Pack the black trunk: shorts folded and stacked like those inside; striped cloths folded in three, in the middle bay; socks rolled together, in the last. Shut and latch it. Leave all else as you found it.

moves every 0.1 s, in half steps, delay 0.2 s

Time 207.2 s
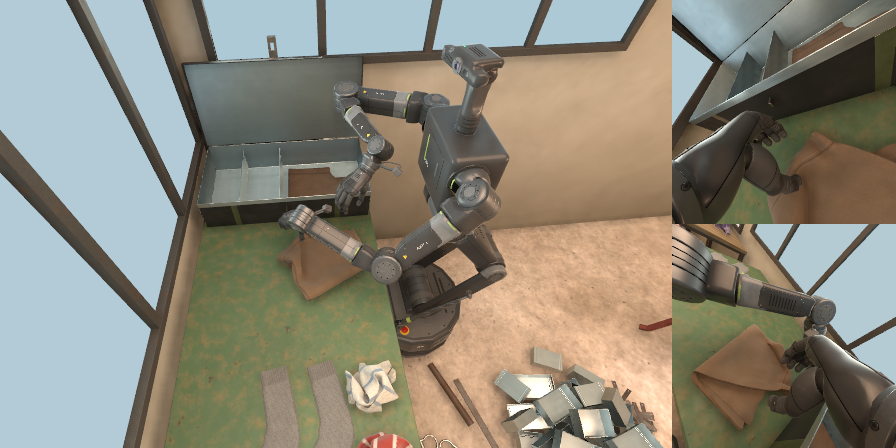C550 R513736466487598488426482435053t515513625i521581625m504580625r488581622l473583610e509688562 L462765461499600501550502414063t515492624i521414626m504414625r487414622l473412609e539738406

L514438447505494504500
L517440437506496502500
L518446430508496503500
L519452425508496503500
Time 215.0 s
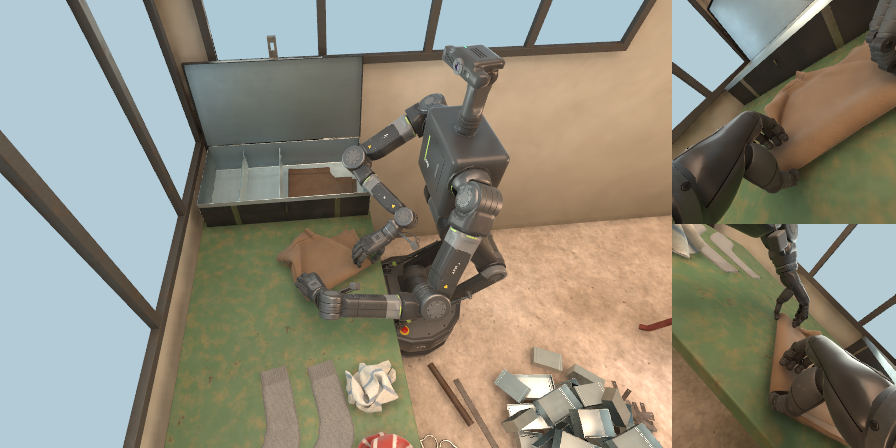C550 R527779436476596489413473459046t515516624i521577625m504577625r488578622l472580609e518727518 L479781408486596523549527417047t515484624i521422626m504422625r487422622l472420609e570748381

hold
hold
R502502504 L502500501
R503506502e507516508 L502502501
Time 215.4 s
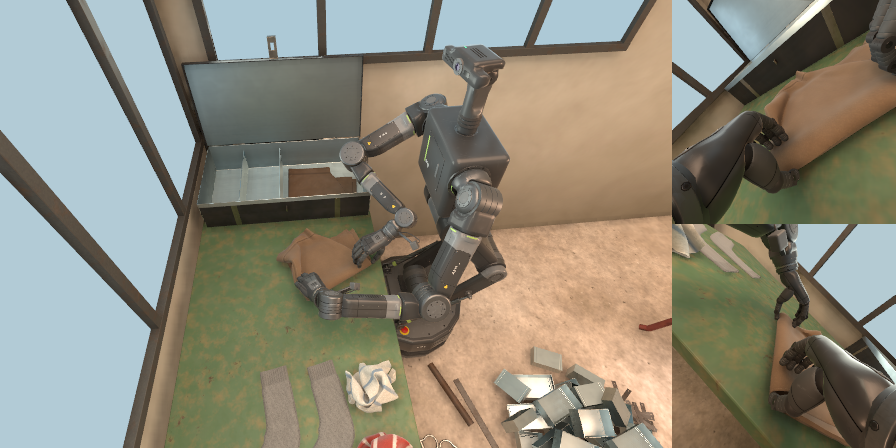C550 R527779436476596489412474460046t515516624i521577625m504577625r488578622l472580609e516720514 L479781408486596523549527417047t515484624i521422626m504422625r487422622l472420609e570748381

R503508502501500498500e510524510 L500504503
R503508502e510526510
R502510504e508524512 L502506504t500501501
R502510504e510522510 L502508504
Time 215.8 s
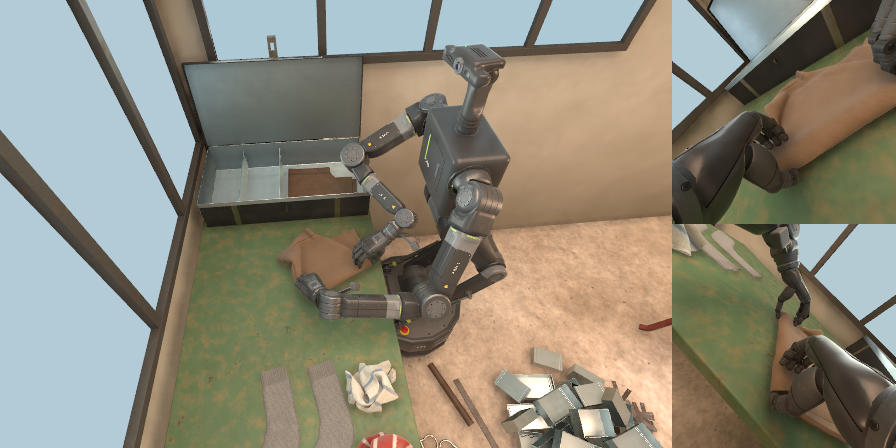C550 R527780436477597490412474459046t515516624i521577625m504577625r488578622l472580609e517722515 L479781408486596523549527417047t515483624i521422626m504422625r487422622l472420609e570748381

R501508506500500497500
Lt500501500
hold
hold
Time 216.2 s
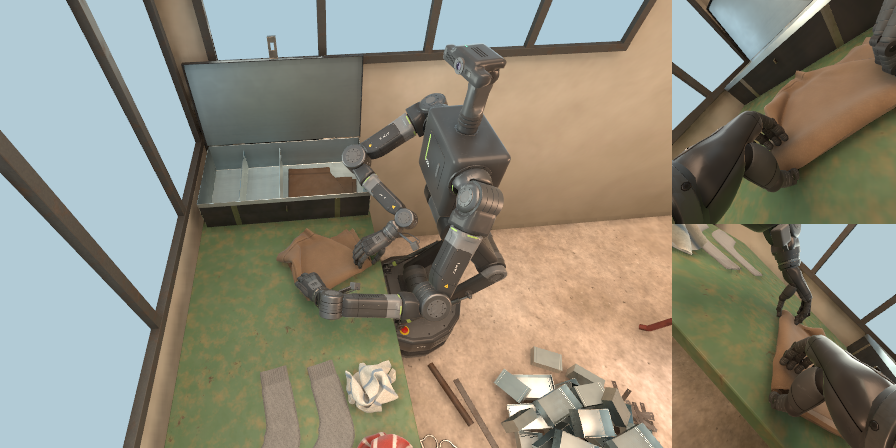C550 R528781436478597489412475459045t515518624i521578625m504578625r488578622l472580609e518726517 L479781408486596522549526417046t515483625i521422626m504422625r487422622l472420609e570748381

Rt499497500e496488489 Lt501502500
R499506502e486462473
Rt499497501e481440459
R500506503t499496501e483428454
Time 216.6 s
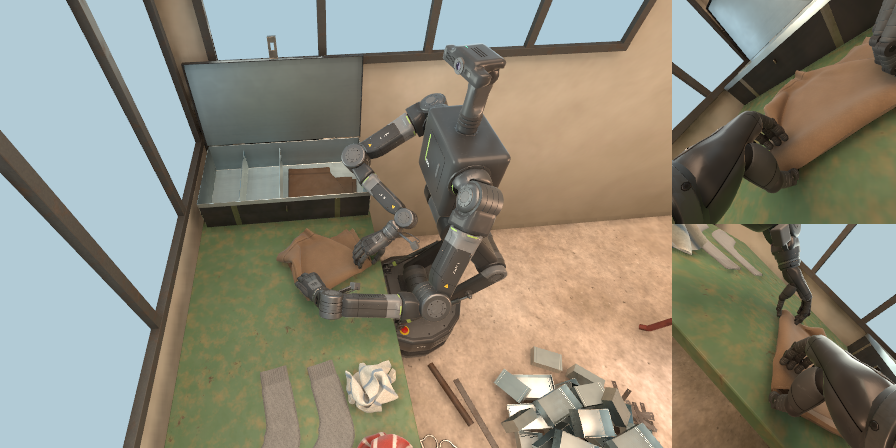C550 R528781436478597489412475460045t515518624i521578625m504578625r488578622l472580609e518725517 L479781408486597522549526417046t515483624i521422626m504422625r487422622l472420609e570748381

R500506503t500496501e490428451
Ri501499500e497428449
Re501440454 Lt501502501
Rt501495500m500499499
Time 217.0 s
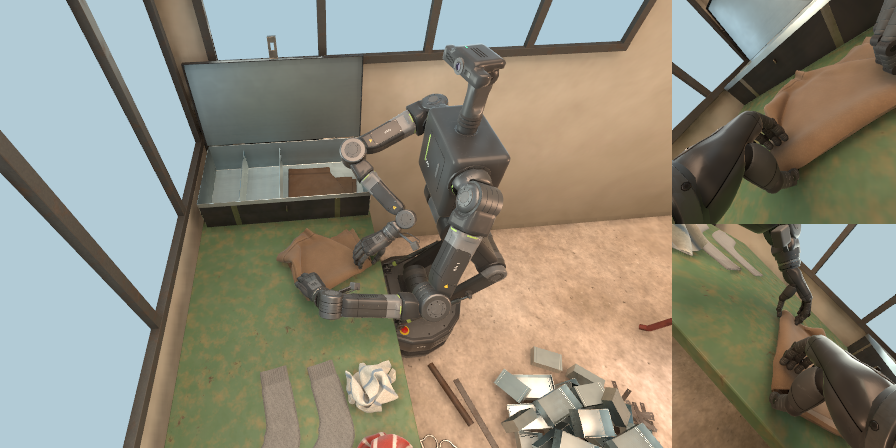C550 R528781436478597489412475459045t514518624i521578625m504578625r488578622l472580609e514712509 L479781408486597522549526417047t515483624i521422626m504422625r487422622l472420609e570748381

R499508504
Ri500498500
Rt501494501
Ri499499500
Rt501499501i499497500m500498501r500497500l500497500 L500508503t500499500i500503500m500503500r500503500l500504500
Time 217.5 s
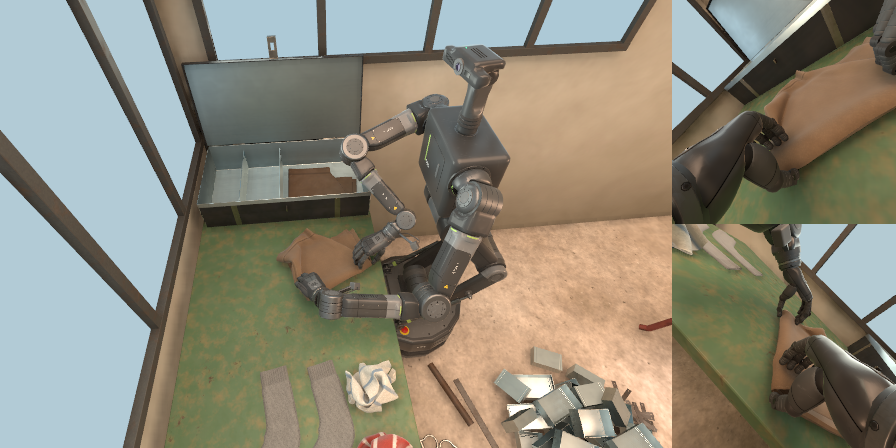C550 R528781436478597489412475459045t515517624i522577625m504577625r488578622l472580609e514704504 L479781408486597522549526417047t515483625i521422626m504422625r487422622l472420609e570748381

R498506503500500503500t500503500i500495500m500496501r500495500l500494500 L499506504504500501500t500496500i500506500m500505500r500505500l500506500
R496504502498500506500t500504500i500495500r500495500e504514501 L499504507506500502500t500495500m500505500r500505500l500506500
R494504501497500508500t500505500i500495500m500495500r500495500l500495500e503522505 L498504509508500503500i500506500m500505500r500505500l500506500
R493504502497500508500i500494500m500494500r500495500l500495500e505526507 L495504509509500505500t500495500i500506500m500505500r500506500l500505500
R494504501497500510500t500504500i500494500m500494500r500495500l500495500e506526505 L495504509511500506500t500495500i500506500m500505500r500506500l500505500
